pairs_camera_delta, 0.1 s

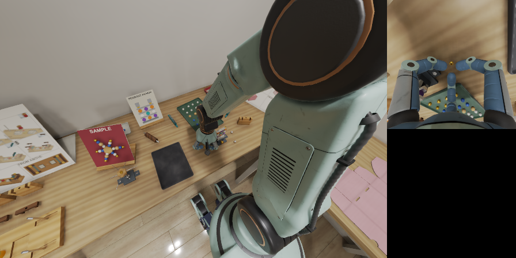R 57 86 658, 0 57 82, -86 -42 30, 20, tips 0 -18 132, 16 9 132, -15 9 132. Base. Head -28 55. Camera 605, 0 -57 -82

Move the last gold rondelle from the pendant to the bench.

position x=+0 y=-14 z=-20 grip=+1 thumb thumb_x=+0 thumb_y=+0 thumb_z=+0 index index_x=+0 index_y=+0 index_z=+0 middle middle_x=+0 middle_y=-1 middle_z=+0
